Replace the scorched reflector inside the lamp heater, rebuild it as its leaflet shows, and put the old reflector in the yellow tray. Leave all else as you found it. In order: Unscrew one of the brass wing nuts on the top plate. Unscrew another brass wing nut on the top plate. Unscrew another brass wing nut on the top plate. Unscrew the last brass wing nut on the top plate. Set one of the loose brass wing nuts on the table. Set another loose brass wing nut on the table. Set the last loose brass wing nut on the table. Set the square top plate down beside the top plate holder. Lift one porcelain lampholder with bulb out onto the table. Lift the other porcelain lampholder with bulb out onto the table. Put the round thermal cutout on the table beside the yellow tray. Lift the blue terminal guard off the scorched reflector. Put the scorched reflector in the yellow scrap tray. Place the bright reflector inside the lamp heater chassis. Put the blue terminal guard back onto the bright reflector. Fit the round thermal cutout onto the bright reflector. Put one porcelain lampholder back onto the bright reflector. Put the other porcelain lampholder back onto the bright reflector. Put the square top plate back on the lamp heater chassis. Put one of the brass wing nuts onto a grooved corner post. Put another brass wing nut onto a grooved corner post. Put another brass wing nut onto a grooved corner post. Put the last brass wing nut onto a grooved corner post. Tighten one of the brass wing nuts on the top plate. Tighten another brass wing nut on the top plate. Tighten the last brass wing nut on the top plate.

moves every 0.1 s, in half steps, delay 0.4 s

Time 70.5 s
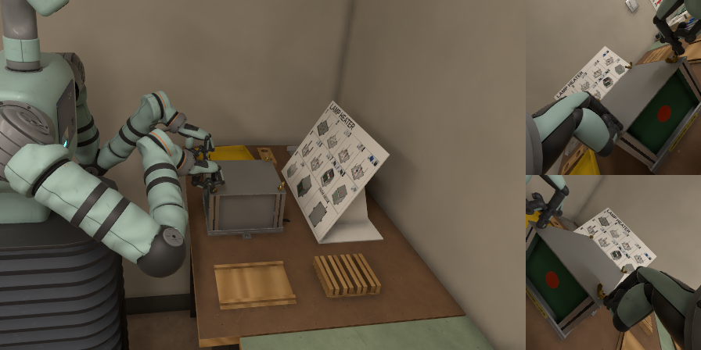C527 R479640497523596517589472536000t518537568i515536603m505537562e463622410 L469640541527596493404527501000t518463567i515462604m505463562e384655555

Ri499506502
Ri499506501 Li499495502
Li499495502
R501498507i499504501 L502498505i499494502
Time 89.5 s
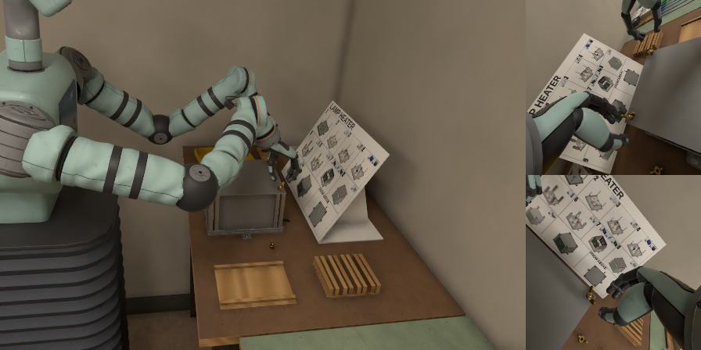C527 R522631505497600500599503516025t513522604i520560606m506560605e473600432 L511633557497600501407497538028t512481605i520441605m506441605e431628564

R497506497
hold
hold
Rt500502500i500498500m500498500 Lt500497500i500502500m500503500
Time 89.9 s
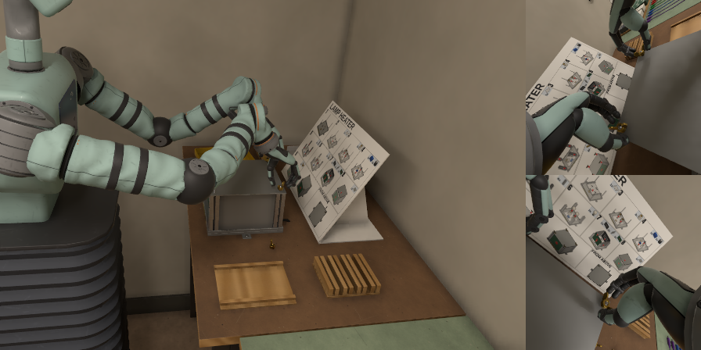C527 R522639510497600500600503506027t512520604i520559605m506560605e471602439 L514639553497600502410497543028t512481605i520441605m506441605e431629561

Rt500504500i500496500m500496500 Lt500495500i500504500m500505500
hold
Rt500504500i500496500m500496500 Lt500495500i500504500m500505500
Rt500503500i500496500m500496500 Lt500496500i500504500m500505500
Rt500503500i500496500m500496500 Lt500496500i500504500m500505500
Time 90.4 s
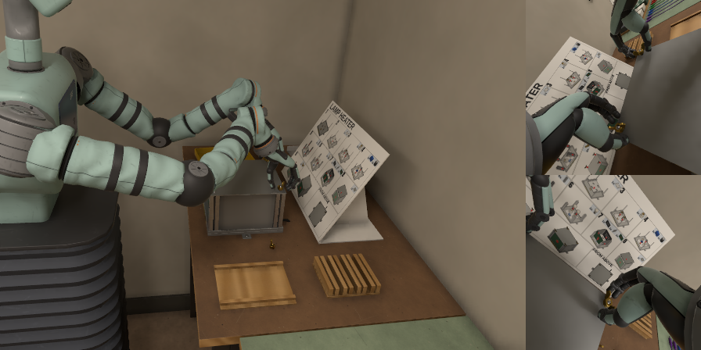C527 R522640510497600500600503506027t512520604i520559605m506560605e471603439 L514640553497600502410497543027t512481605i520441605m506441605e431629561

Rt500503500i500496500m500496500 Lt500496500i500504500m500505500
Rt500503500i500496500m500496500 Lt500495500i500504500m500505500
Rt500503500i500495500m500496500 Lt500497500i500504500m500501500
Rt500504500i500495500m500496500 Lt500500499i500504500m500500499
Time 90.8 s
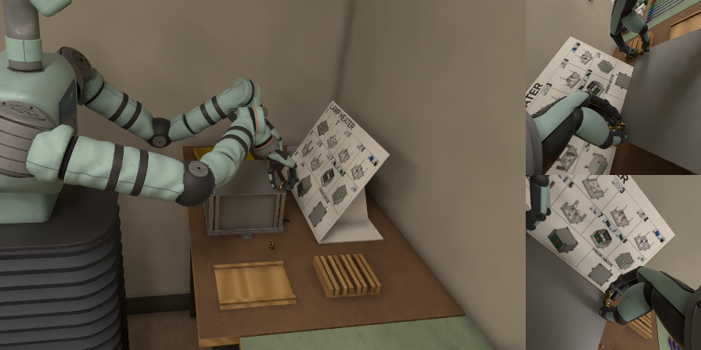C527 R522640510497600500600503506017t513524604i520554605m506555605e471603439 L514640553497600502410497543016t513475605i520446605m506447605e431629561

Rt500499500i500498500m500495500 Lt500501499i500505500
Rt501503499m499499499 Li500505500
Rt501507497i499497498m499498498 Lt500499500i500503500
Rt501512497i499495498m499497498 Lt501494499i499500499m500502499
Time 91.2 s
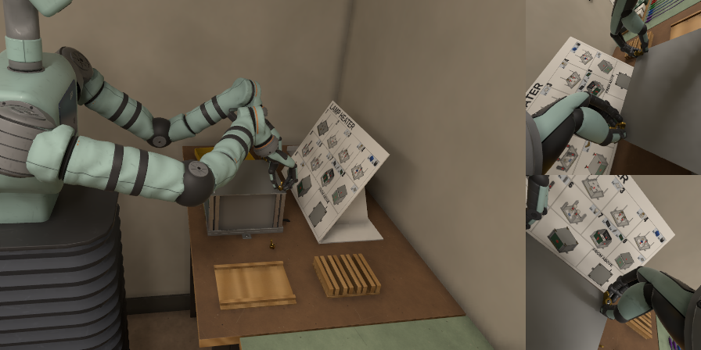C527 R522640510497600500600503506010t513527604i520549605m506550605e471603439 L514640553497600502410497543009t513472605i520450605m506451606e431629561

Rt501510497 Lt501490498i499501499m499504499
R496496498500498500500 L498498499500498500500t501493498m499503499
R498496499500486500500i498494498m500496498 L498498499500484500500i499503499
R498496499500470500500 L499496497500470500500t500494498i499504498m500504498
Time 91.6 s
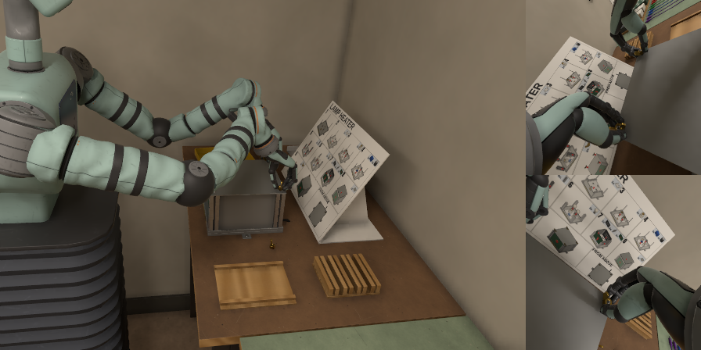C527 R522640510497600500600503506008t513528604i520548606m505549605e471603439 L514640553497600502410497543009t512474604i521454606m506450605e431629561

R499496497500464500500 L497494497500464500500
R499496497500464500500 L497496497500464500500
R496494498503464499500 L498496499500464500500t500493498
R496492498503466499500e505494478 L498492499501466498500t500494498i499503499m500503499
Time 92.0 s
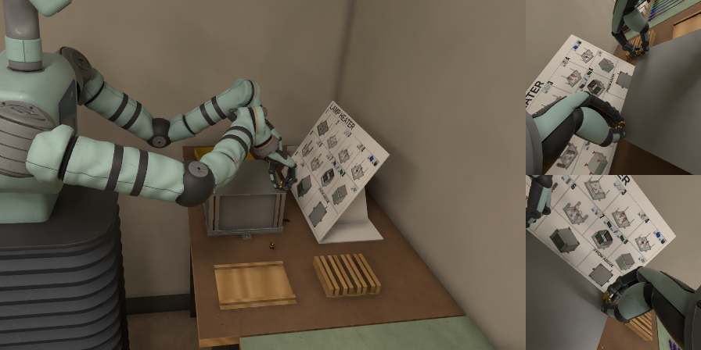C527 R522640510497600500599503510006t512529604i520548605m505549605e471603438 L514640553497600502408497539007t513471604i520453605m505450605e431630561

R499488497500480500500 L497486497501480498500
R499480497 L496480498
R496472498 L498474499
R498470499 L498470499
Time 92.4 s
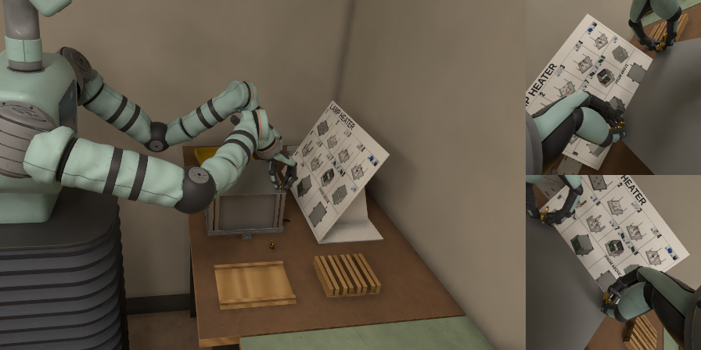C527 R522639510498600499593502537007t512529604i519548605m505549604e472604433 L514640553497600500401497512007t513471604i520453605m505451605e430632558

R498480499 L498478499
R496490498
hold
R499496497 L496496498
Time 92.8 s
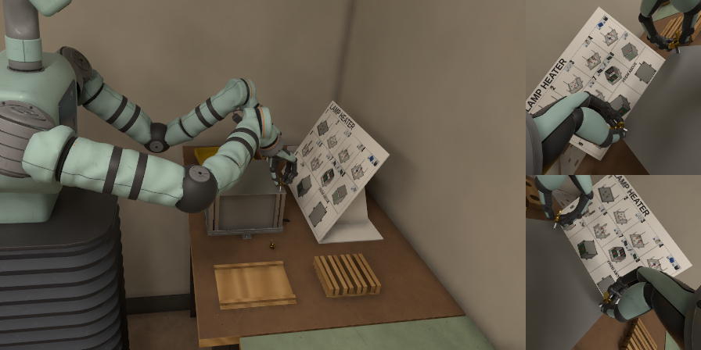C527 R522636510498600499589502546007t512529604i519548605m505549604e473601431 L514636553497600500400497503007t512471604i520453605m505450605e431631557

hold
hold
R513498466500494500500 L503498534500506500500
R529502434500490500500 L506500570500514500500
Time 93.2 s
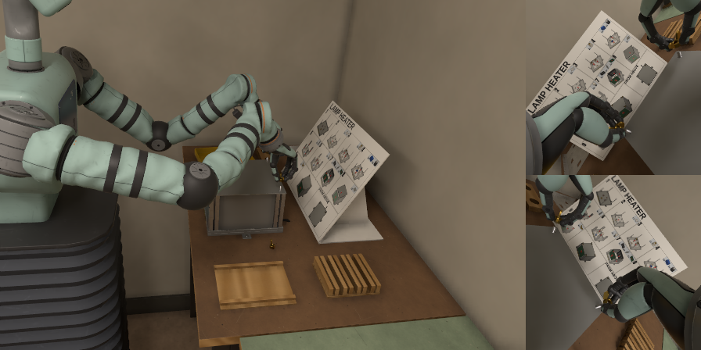C527 R522634510498600499589503545007t512529604i519548605m505549604e474600431 L514634553497600500400497503007t512471604i520453605m505450605e432630557

R537512420500488500500 L508510586500520500500
R537526420500490500500 L506526586500520500500t500492498i499504499m500504498e496484540
R527558444500494500500 L502558560500514500500t501491498m500505498
R512588473500496500500 L501586527
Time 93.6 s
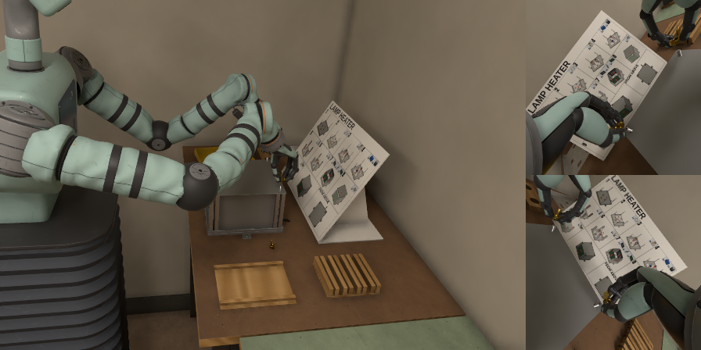C527 R524634507498600499588503547007t512529604i519548605m505549604e474600429 L514634556497600500400497505007t512471604i520453605m505450605e432630559

R502600490 L499600508501502498500t501491497i499505498
R496602498 L496602500
R496592498 L496592498
R496576498 L497576497
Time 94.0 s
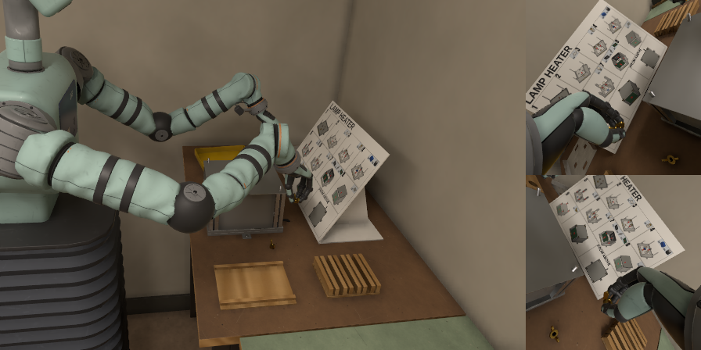C527 R531641492498600498585503553006t512529604i519548605m505549604e473605417 L516641573497600500402497518006t512471604i520453605m505451605e430627567

R496554498 L497554497
R498530499 L497530497
R498512499 L497512497t500493498i499503499m500504498
Lt500494498
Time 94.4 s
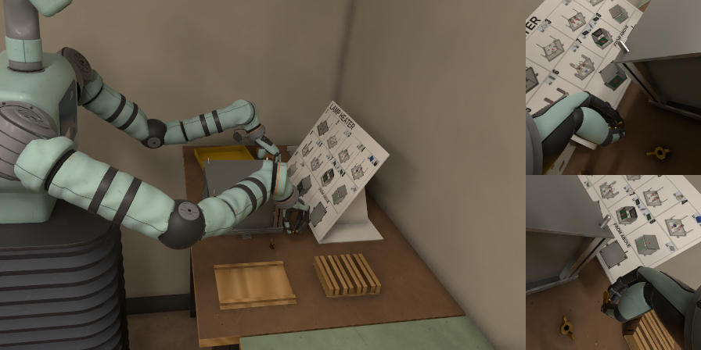C527 R532664491497600498584503554006t512529604i519548605m505549604e469614419 L516663574497600500402497520006t512471604i520454605m505451605e425633566

Li499502499
Lm500503499
Rt501507498i500496498m500498499 Lt500495499
R496498498t500502500i500499500m500499500 Lt500498500i500501500m500501500
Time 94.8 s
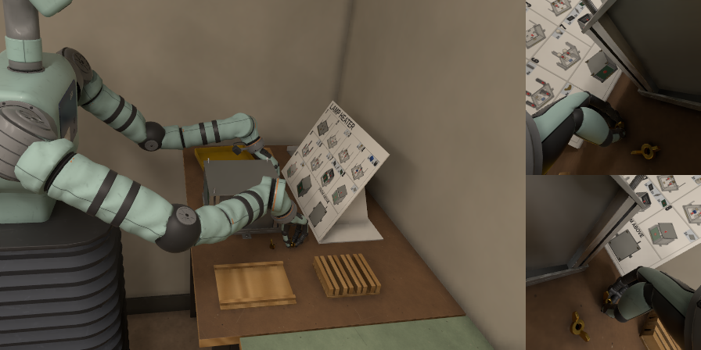C527 R532672491498600499584503554006t512529604i519548605m505549604e467618421 L516672574497600500402497519006t512471604i520454605m505451605e424634565

R496496498t500499500i500501500m500501500 L498496499t500501500i500499500m500499500
Rt500499500i499502500m500501500 L498494499t500501500i500498500m500498500
R498494499t500498500i500502500m500502500 Lt500502500i500497500m500498500
Rt500498500i500503500m500503500 L498494499t500502500i500497500m500497500
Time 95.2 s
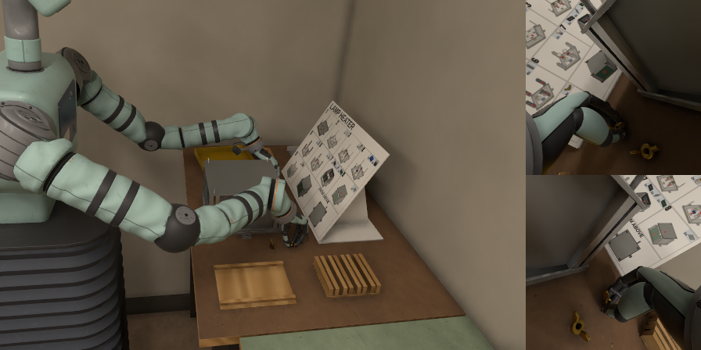C527 R532672491498600499584502554006t512529604i520548605m505549604e467618421 L516672574497600501402497519007t512472604i520453605m506451605e424634565

R499490497t500494500i500508500m500507500 L498490499t500505500i500493500m500494500
R497476497t501491500i500511500m500510500 L498474499t501509500i500488500m500490500
R496456498 L496456498
R496428498m500505501 L497428497
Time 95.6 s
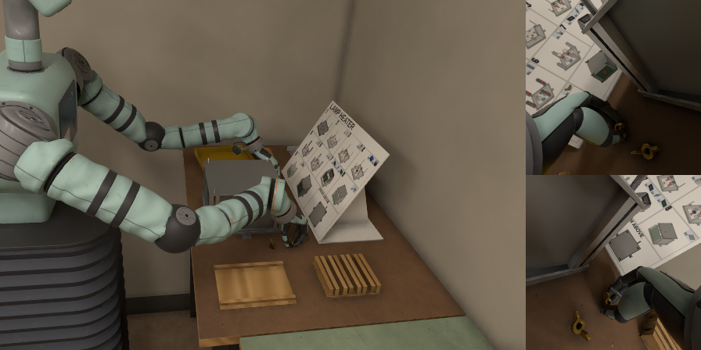C527 R532672491498600498584503554010t512527604i519550605m505550604e467618421 L516672574497600500402497519011t512473604i520452605m506449605e424635565

R498404499e521456487 L499402497
R498390499 L499390497
R496388498m500501500 L496388498
R493390497497496501500 L492390499504504502500
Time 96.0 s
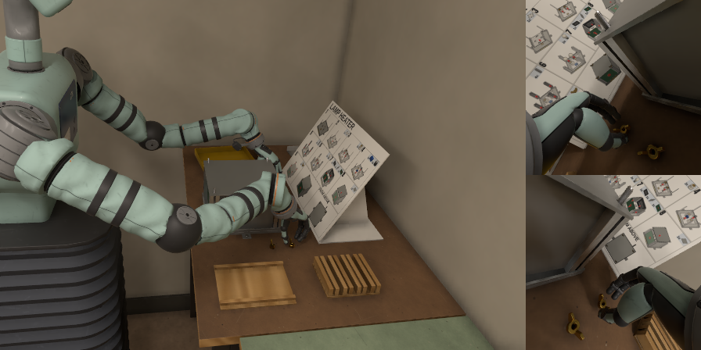C527 R532667491498600498584503554027t513519604i519559605m505559605e468616420 L516667574497600501402497519027t512481604i520441605m506440605e424634566

R485398495494490499500 L486398498507508503500e531464503
R473428492487482499500 L473428497514518504500
R462462488479474497500 L460460496519526506500
R456482485477470498500 L454482495521530507500
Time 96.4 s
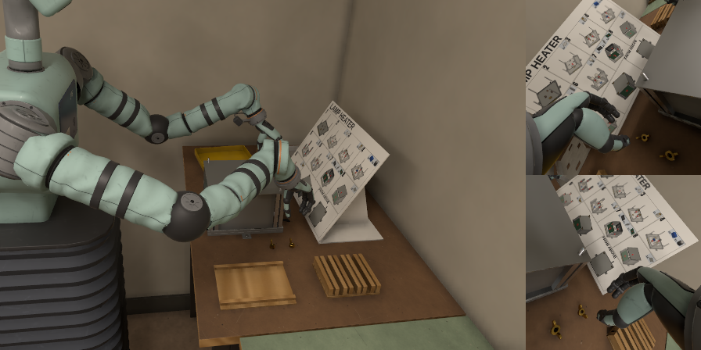C527 R532645490498600498584502554031t513518604i520561605m505561605e472606416 L516645574498600501402498519032t513483604i520439605m506439605e428628568

R454492484477470498500 L451494496522530505500
R454496486477470498500 L453498497522530505500
R455498487477470498500 L453498497521530507500
R456498485477470497500 L454498495521530507500
